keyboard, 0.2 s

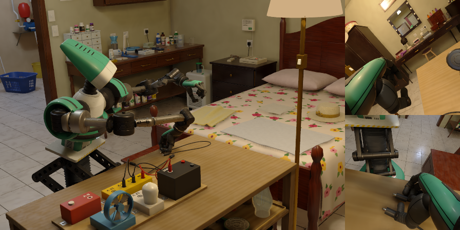R -79 814 1935, -25 91 -34, -56 15 82, 11, tips 18 29 106, 17 66 108, 6 43 75, -10 40 66, -21 40 59. L 115 588 2048, 41 83 -37, -61 55 57, 11, tips 18 -28 106, 17 -65 108, 7 -43 74, -10 -40 66, -21 -39 60. Camera 815, -1 31 95, 100 5 0

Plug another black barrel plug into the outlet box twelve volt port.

R> f4
